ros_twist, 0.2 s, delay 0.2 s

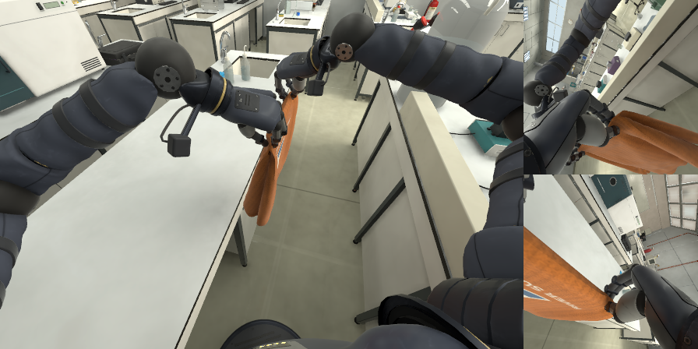R 628 -231 406, 40 -18 -90, 66 73 15, 0, tips 11 38 123, 25 52 124, 10 56 129, -13 47 122, -27 49 109. L 448 -122 406, 33 -30 -89, 37 91 -17, 1, tips 16 -38 125, 20 -56 127, 6 -53 127, -13 -47 122, -28 -49 109. Base. Head -15 48. Camera 129 -21 673, 65 -17 -74, -26 -97 0

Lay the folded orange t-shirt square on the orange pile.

right_twist: {linear: {x: 0.000, y: 0.000, z: 0.000}, angular: {x: 0.00, y: 0.00, z: 0.00}}
right_gripper: {position: 0.000}
right_thumb: {thumb_x: 0.000, thumb_y: 0.000, thumb_z: 0.000}
right_index: {index_x: 0.000, index_y: 0.000, index_z: 0.000}
right_middle: {middle_x: 0.000, middle_y: 0.000, middle_z: 0.000}
right_ring: {ring_x: 0.000, ring_y: 0.000, ring_z: 0.000}
right_little: {little_x: 0.000, little_y: 0.000, little_z: 0.000}
left_twist: {linear: {x: 0.000, y: 0.000, z: 0.000}, angular: {x: 0.00, y: 0.00, z: 0.00}}
left_gripper: {position: 0.000}
left_thumb: {thumb_x: 0.000, thumb_y: 0.000, thumb_z: 0.000}
left_index: {index_x: 0.000, index_y: 0.000, index_z: 0.000}
left_middle: {middle_x: 0.000, middle_y: 0.000, middle_z: 0.000}
left_ring: {ring_x: 0.000, ring_y: 0.000, ring_z: 0.000}
left_little: {little_x: 0.000, little_y: 0.000, little_z: 0.000}
cmd_vel: {linear: {x: -0.238, y: 0.013}, angular: {z: -0.58}}
head: {pan: 0.00, tilt: 0.00}
